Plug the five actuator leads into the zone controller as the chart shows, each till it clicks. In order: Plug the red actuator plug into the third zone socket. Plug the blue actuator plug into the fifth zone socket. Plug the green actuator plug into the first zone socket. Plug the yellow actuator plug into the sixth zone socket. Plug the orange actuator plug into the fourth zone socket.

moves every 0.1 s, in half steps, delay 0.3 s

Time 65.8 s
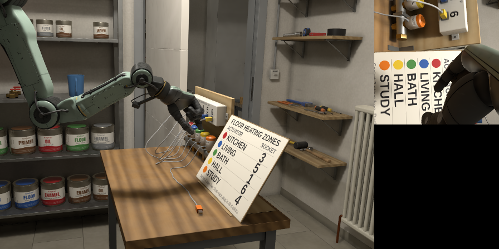C512 R507569558555577470555494583025t519526648i520586650m508552589r486548580e383556551

R503536434497538498500
R505540435496538500500
R505548435497536501500
R507554434498536499500
R508564437497536498500
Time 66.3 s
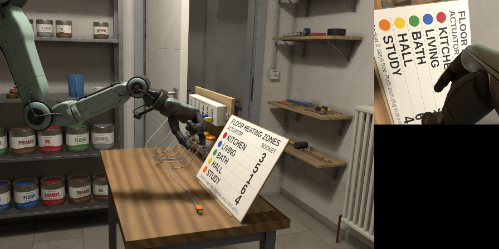C512 R506578539542576451580494560025t519526648i520586650m508552589r486548580e378558550

R510572441497536498500
R511574451497532498500
R513574463497528498500
R511570478497520501500
R510562487498512499500
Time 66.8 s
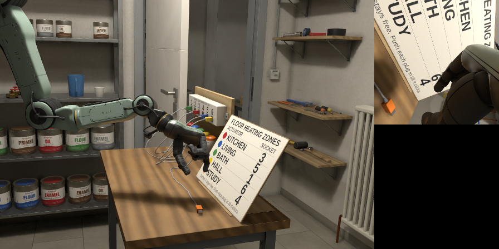C512 R508595521523575438595495529025t519526648i520586650m508552589r486548580e380557550

R508550495
R505538499
R503522502
R500510500
hold
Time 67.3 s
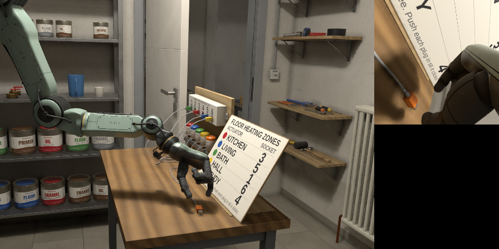C512 R510611516515574435599494516025t519526648i520586650m508552589r486548580e387555550

hold
R499514502i499501500
R499528502499498502500t500503500i500497500
R499532502t500504500
R500526500i500496500
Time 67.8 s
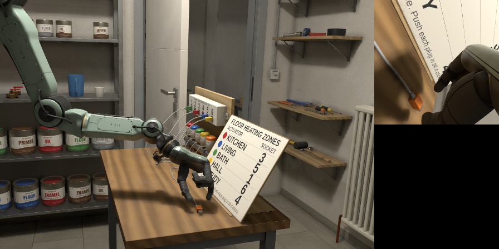C512 R510613516515574435598494517025t519526648i520587650m508552589r486548580e387555550

R500520500t500503500i500496500
R500514500t500503500
Rt500503500i500496500
Rt500503500i500496500
R500502500t501503500
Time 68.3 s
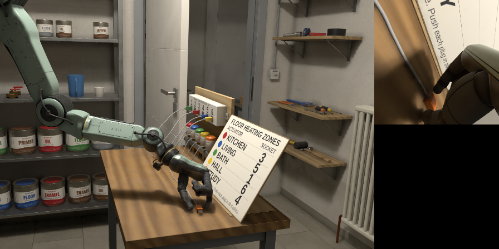C512 R510621516515574435598495517018t519530648i520582650m508552589r486548580e389554550

Rt501504500i501496500
Ri500496500
Rt501504500i500496500
Rt501504500i500496500
Rt501504500i500496500
